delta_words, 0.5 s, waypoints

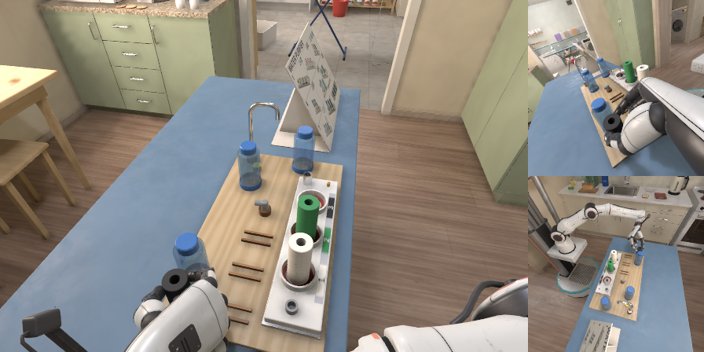R -159 486 274, -39 62 68, 87 0 50, 20, tips 21 39 176, 21 97 178, 9 62 95, -14 57 85, -30 58 76. Base. Camera 606, -1 66 75, 100 2 0

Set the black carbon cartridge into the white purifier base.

R right 2 up 103 away 1 ccw 10 close 14t501514496i502486497m500502495r499502495l500501497
